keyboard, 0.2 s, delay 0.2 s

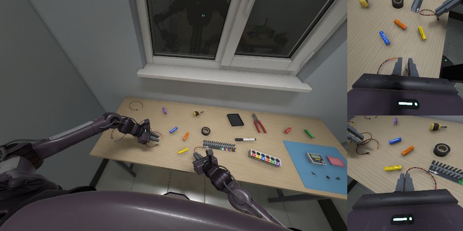R 127 646 243, -29 64 71, 93 0 37, 3. L -102 638 343, 66 74 7, 10 0 -100, 16. Camera 711, 0 77 64, 100 0 0

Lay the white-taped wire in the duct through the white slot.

R> d10 r38 s10 q4 L> d4 s1
